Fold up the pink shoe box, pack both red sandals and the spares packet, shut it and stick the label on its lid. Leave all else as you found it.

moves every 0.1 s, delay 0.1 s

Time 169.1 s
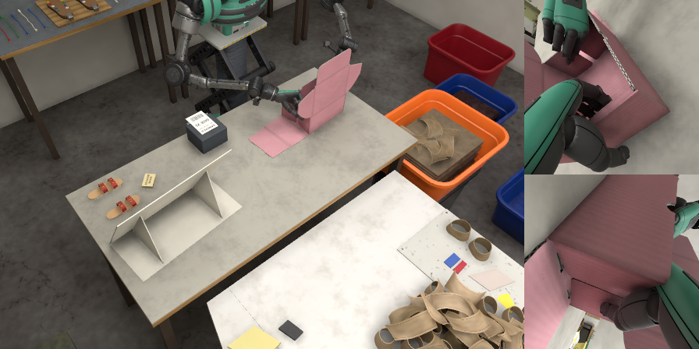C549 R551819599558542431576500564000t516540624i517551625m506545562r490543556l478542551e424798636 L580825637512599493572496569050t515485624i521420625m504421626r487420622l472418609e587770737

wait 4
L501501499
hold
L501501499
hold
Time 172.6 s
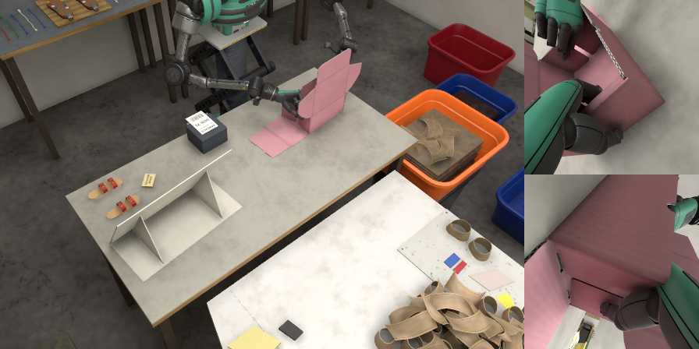C549 R551819599559542431576500565000t516540624i517551625m506545562r490543556l478542551e424798636 L582826638513599493572495569024t515460625i521420625m504422626r487426622l472431609e587770738

Lt502482492i500511499m500506498r500503499
Lt504470483i499518497m500510497r500505499
Lt504468481i499518496m500510497l500499500
Lt504470483i500514496m500508498r500504499l500502500
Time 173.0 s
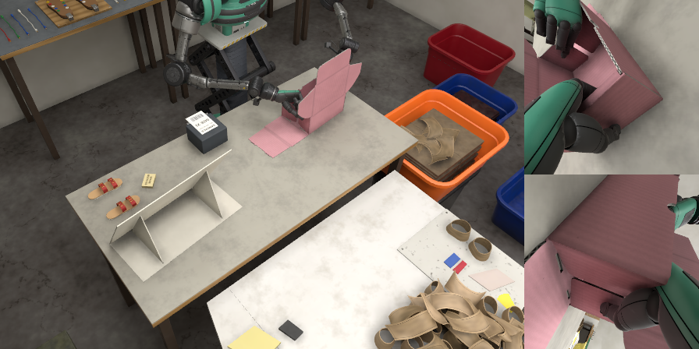C549 R551819599559542431576500565000t516539624i517551625m506545562r490543556l478542551e424798635 L583827639514599493572495569006t515451621i521431624m504430623r487429621l472426609e587770738

Lt504475486m500505499r501504500
L497500498497500502500t503480490i500508498m500503500r500503500
L499502499492500504500t503484492i500506499m500502500r500502500
L499505500489501504500t502486494i500504499m500501500r500499500l500501500
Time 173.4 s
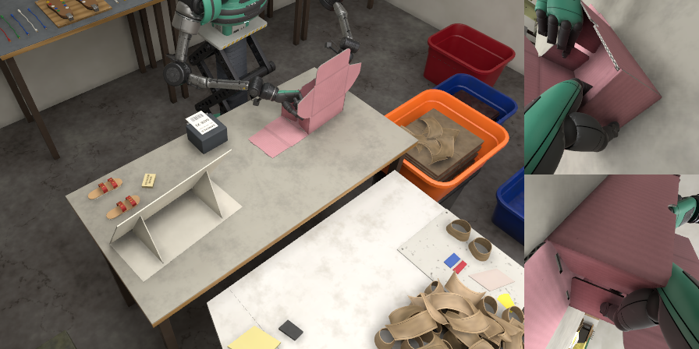C549 R551819599559542431576500565000t516539624i517551625m506545562r490543556l478542551e424798635 L584827639512599491572498569005t515451621i521431624m504431624r488431621l473428609e587770739

L498506499487502502500t502489495
L497507498487502499500t502490496i500503500r500501500
L497508497487502497500t501491496i499502500m500501500
L497510497487502496500t500491496i499500500l500499500
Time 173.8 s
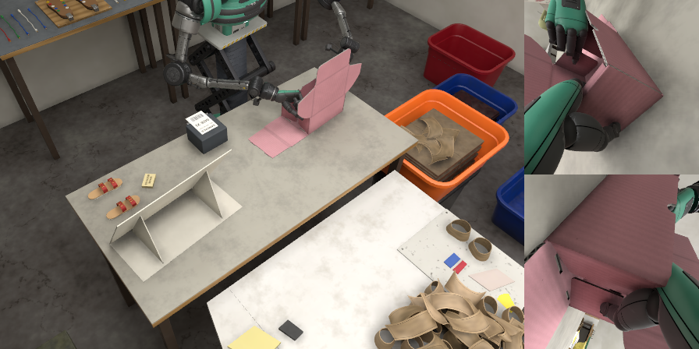C549 R551819599558542431577500564000t516540624i517551625m506545562r490543556l478542551e424798636 L584827638512595472573511567006t518453622i521432624m504431624r487431621l473428609e585773747

L496512498486503494500t499489494i500501499m500499500r500499500
L496513499486503492500t498488494
L496514499486503490500t497487494l500501500e493506516
L496515500488503491500i500500501r500501500e494506513
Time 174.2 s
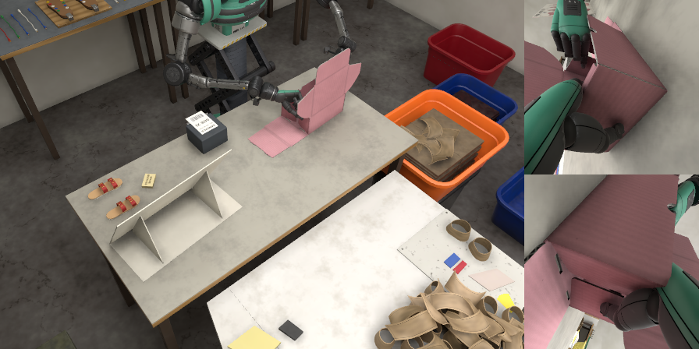C549 R550819599558542430577500564000t516539624i517551625m506545562r490543556l478542551e424798636 L584826637518588457575516564010t520456623i521432624m504430624r487430621l473427609e584774752

hold
hold
Lt496486494r500499500
Ll500499500
